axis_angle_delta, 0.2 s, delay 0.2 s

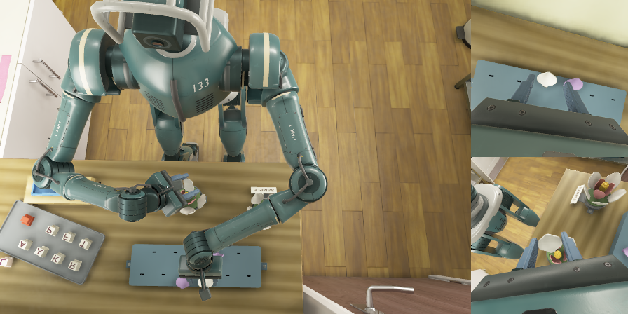R 327 18 154, -38 50 -77, 80 60 -1, 45. L 590 65 82, 44 0 -90, 1 -100 0, 58. Base. Camera 489 152 1087, -26 0 -97, -3 100 0

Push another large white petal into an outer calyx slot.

right position: -2.0 1.6 -6.1; rotation: 0.07 0.04 1.00 17.4; gripper: 3.8
left position: 0.0 0.0 0.0
base: 0.0 0.0 0.0
